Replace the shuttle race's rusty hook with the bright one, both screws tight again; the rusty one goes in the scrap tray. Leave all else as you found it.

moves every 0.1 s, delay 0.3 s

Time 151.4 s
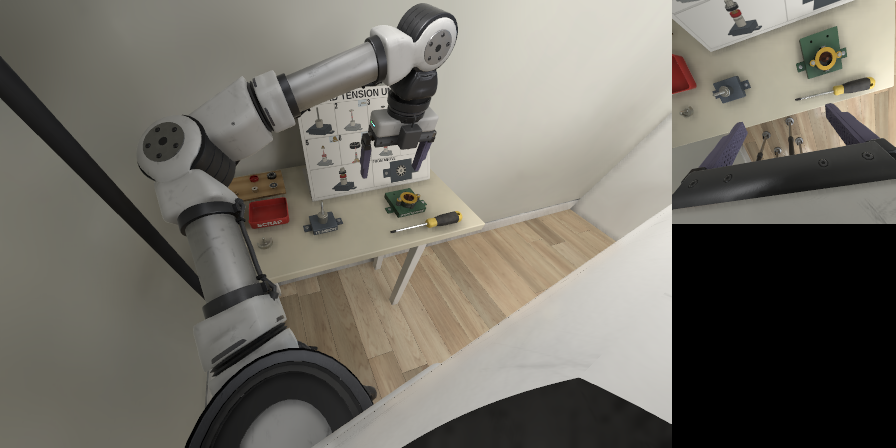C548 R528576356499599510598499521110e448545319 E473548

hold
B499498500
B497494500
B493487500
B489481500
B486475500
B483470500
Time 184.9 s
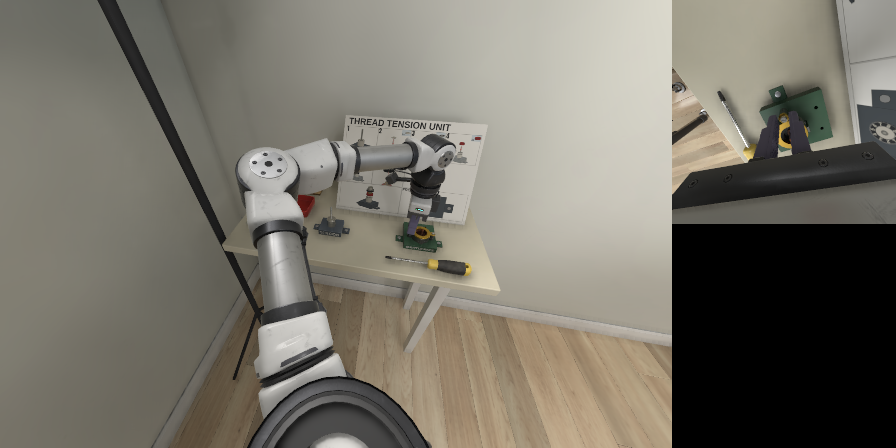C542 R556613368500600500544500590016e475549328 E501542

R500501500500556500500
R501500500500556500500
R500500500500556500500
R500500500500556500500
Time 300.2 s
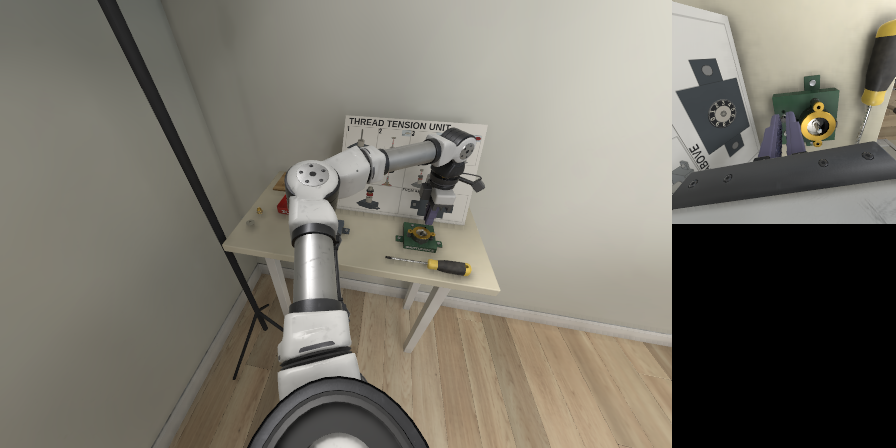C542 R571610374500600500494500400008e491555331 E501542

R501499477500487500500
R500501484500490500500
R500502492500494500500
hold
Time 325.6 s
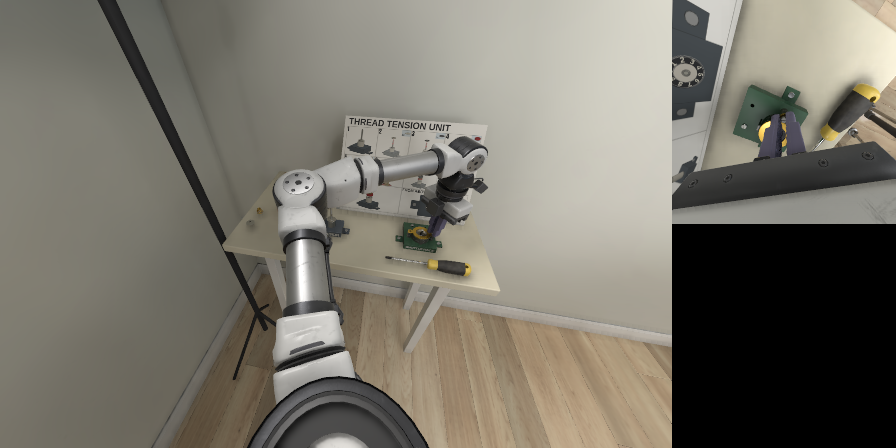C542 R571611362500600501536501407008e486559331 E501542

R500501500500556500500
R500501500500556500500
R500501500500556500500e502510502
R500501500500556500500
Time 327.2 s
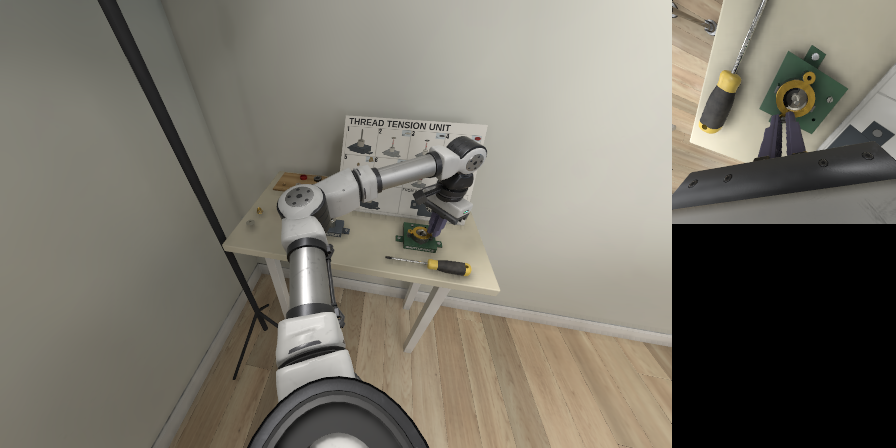C542 R571611362500600500450500587008e487568332 E501542

hold
hold
R500500500500496500500
R500500500500477500500
R500500500500456500500
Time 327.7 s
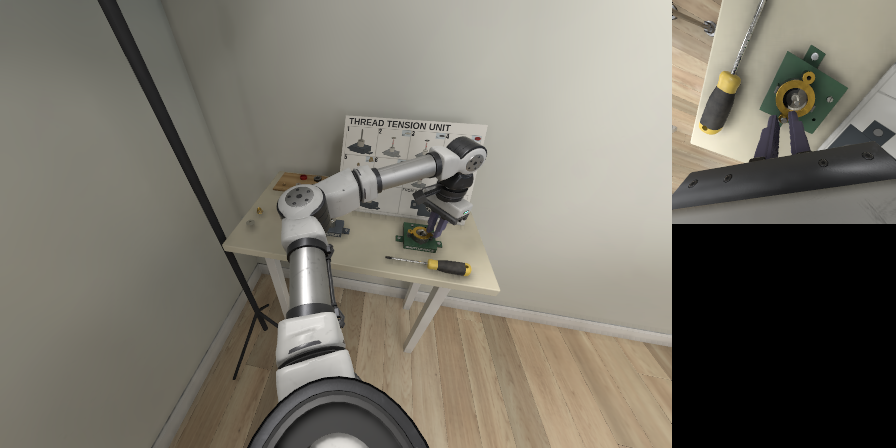C542 R571611362500600500450500587017e487568332 E501542

R500500500500446500500e500499500
R500500500500444500500
R501500500500444500500
R500499500500444500500
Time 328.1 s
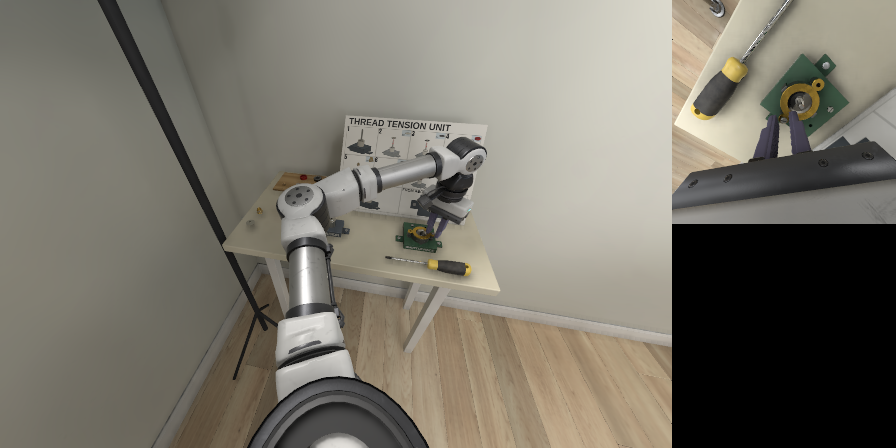C542 R571611362500600500425500566016e487567332 E501542

R500500500500444500500
R500500500500444500500
R500500500500444500500
R500500500500444500500
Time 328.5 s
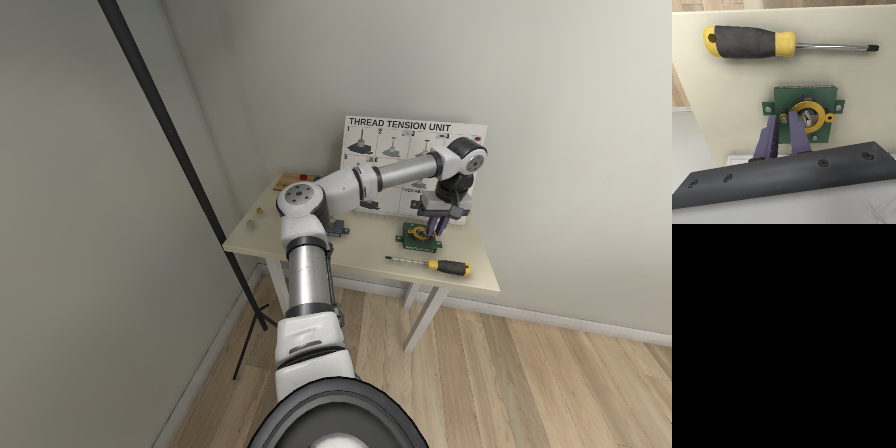C542 R571611362500600500401500490016e487566332 E501542

R500500500500444500500
R500499500500444500500
R500499500500444500500
R500500500500444500500e499497499
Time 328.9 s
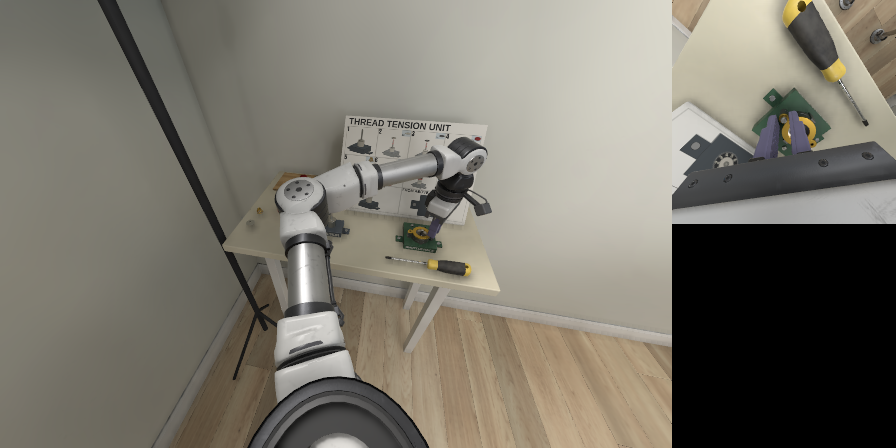C542 R571611362500600500440500420016e486563332 E501542

R500501500500443500500
R500500500500444500500
R500499500501444500500
R500500500501444500500
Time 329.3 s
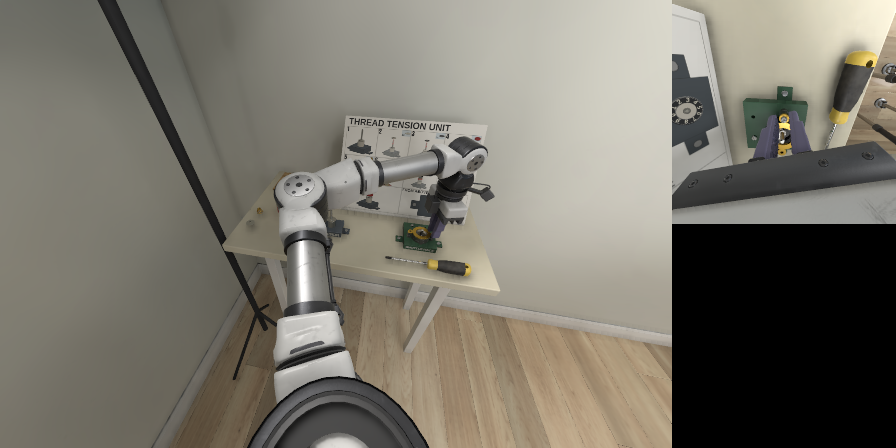C542 R571611362500600500519500402016e486561331 E501542

R500500500500444500500
R500500500500444500500
R500500500500444500500
R500500500500444500500
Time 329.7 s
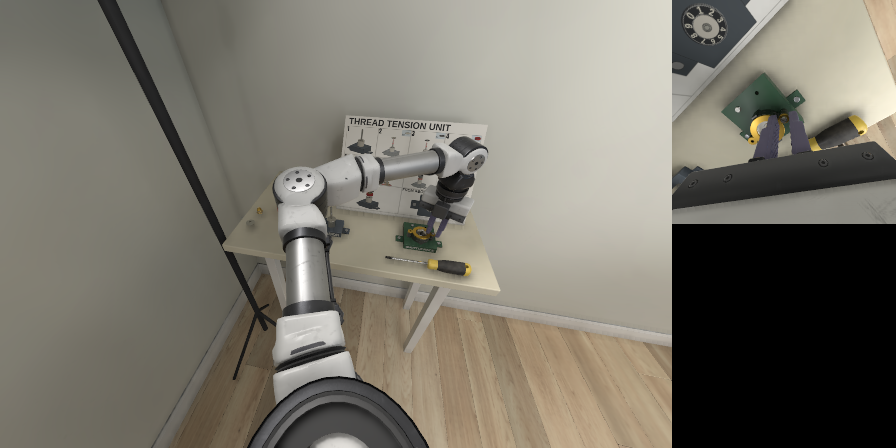C542 R571611362500600501585501447016e486557331 E501542

R500500500500444500500
R500500500500444500500
R500500500500444500500e501492498
R500500500500444500500
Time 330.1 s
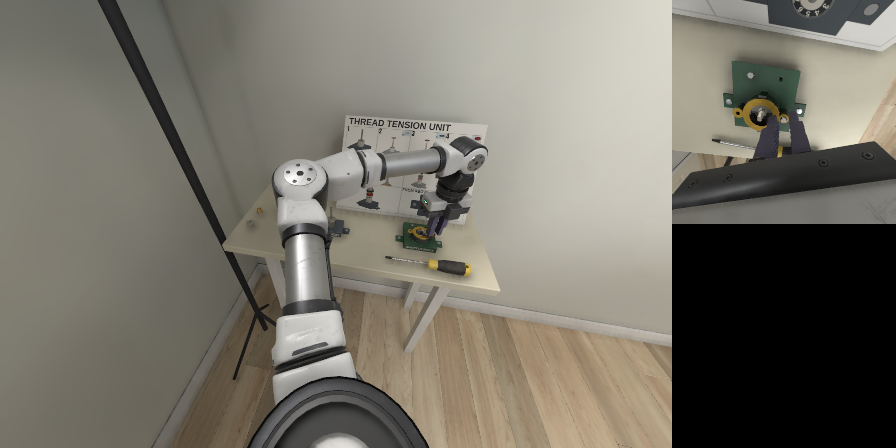C542 R571611362500600500596500527016e487553330 E501542

R500500500500444500500
R500499500500448500500
R500499500500467500500
R500500500500487500500
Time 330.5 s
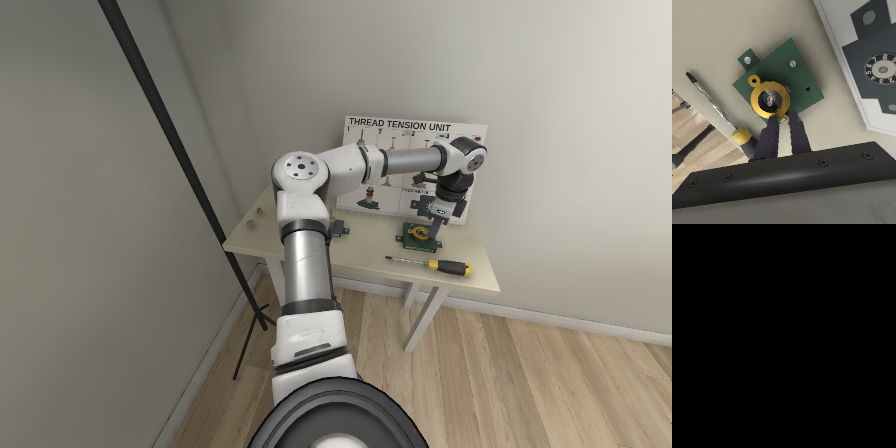C542 R571611362500600500545500589016e487549329 E501542

hold
R500500500500500500484
hold
hold
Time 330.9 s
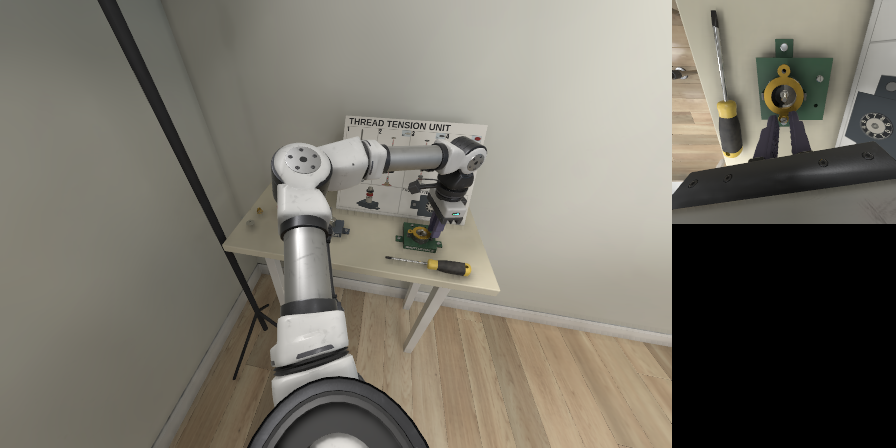C542 R571611362500600500496500600016e488546327 E501542

hold
hold
hold
R500500500500504500500
R500500500500523500500
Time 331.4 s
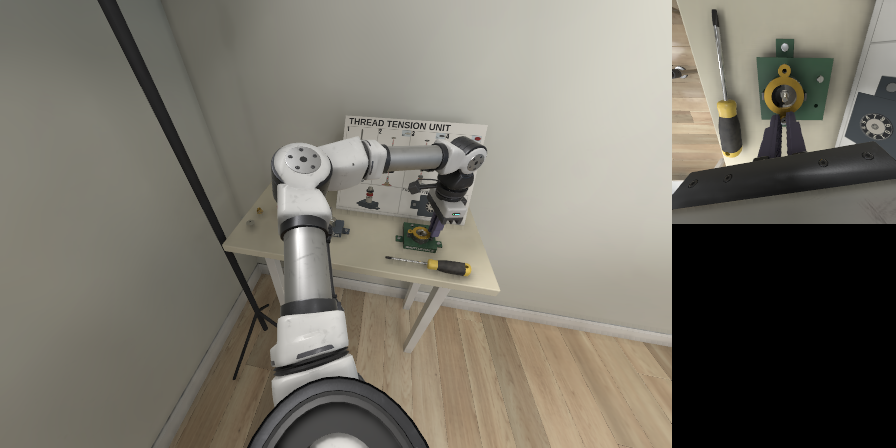C542 R571611362500600500496500600008e488546327 E501542

R500500500500542500500
R500500500500552500500
R500500500500554500500
R500500500500554500500
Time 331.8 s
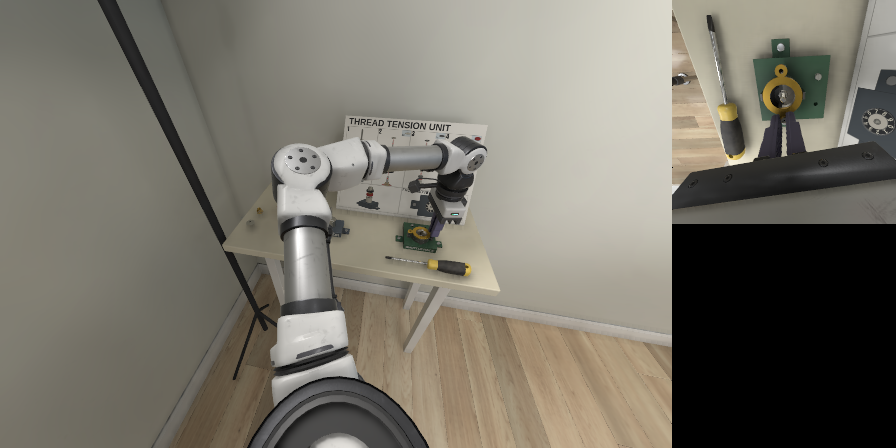C542 R571611362500600500510500600008e488547328 E501542

R500500500500554500500
R500500500500554500500e497514503
R500500500500554500500
R500500500500554500500
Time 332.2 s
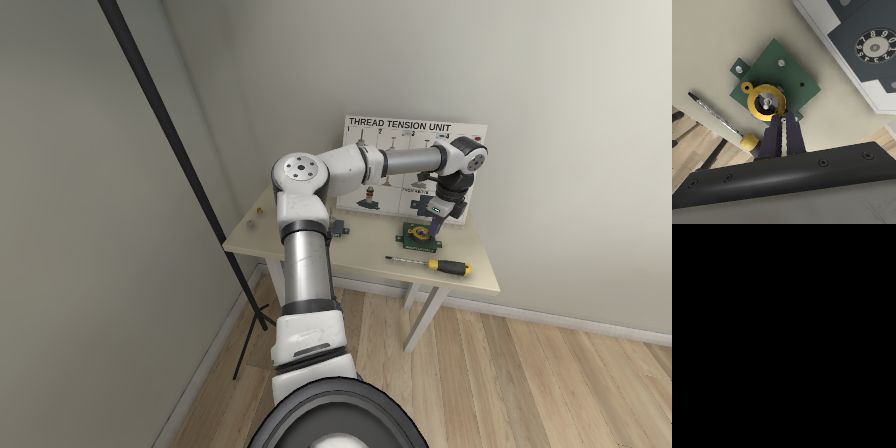C542 R571611362500600500577500564008e487551329 E501542

R500500500500554500500
R500501500500554500500
R500501500499555500500
R500501500499555500500
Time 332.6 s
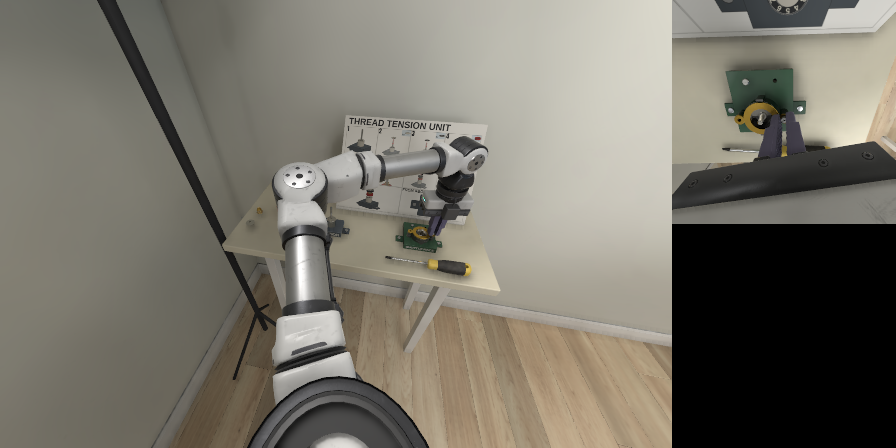C542 R571611362500600500599501489008e486556330 E501542

R500501500500554500500
R500501500500554500500
R500501500500554500500
R500501500499554500500
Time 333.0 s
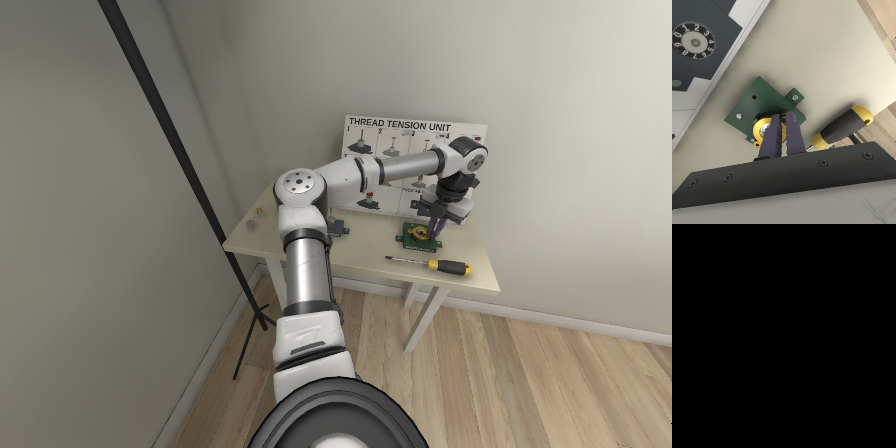C542 R571611362500600500561500421008e486559331 E501542

R500501500499554500500
R500501500500554500500
R500501500500554500500
R500501500500554500500
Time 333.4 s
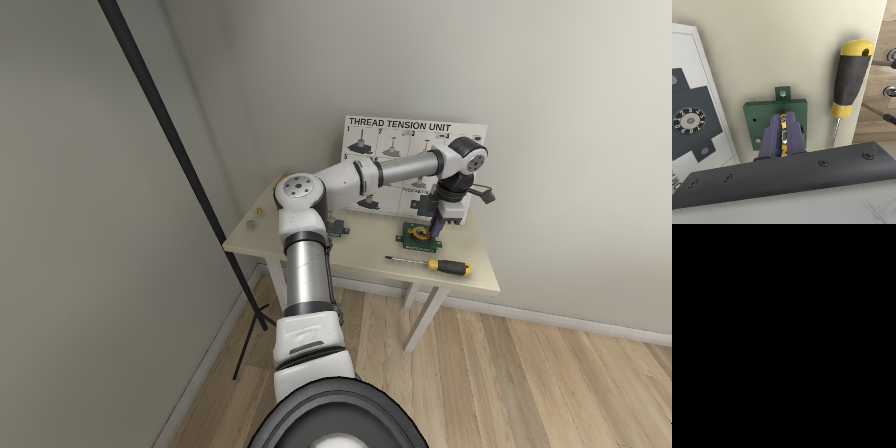C542 R571611362500600500486500401008e486562331 E501542

R500501500500554500500e500508501
R500501500500555500500
R500501500500555500500
R500501500500554500500
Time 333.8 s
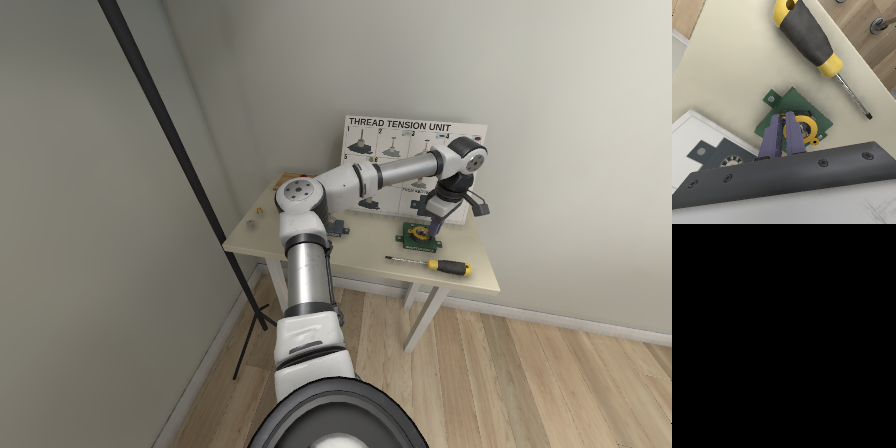C542 R571611362500600500420500441008e486564332 E501542

R500501500500554500500
R500501500500555500500
R500501500500551501500
R500501500500532501500
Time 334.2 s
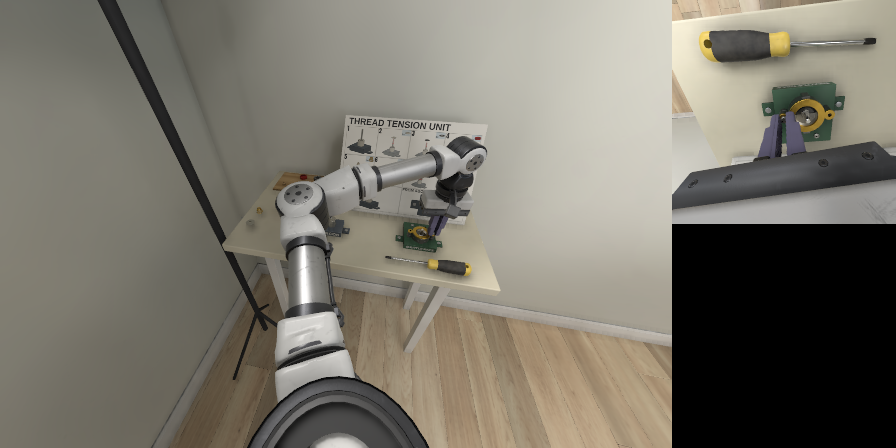C542 R571613365500600500401500517008e486569336 E501542

R500501500500512500500
hold
hold
R500501500500500500510
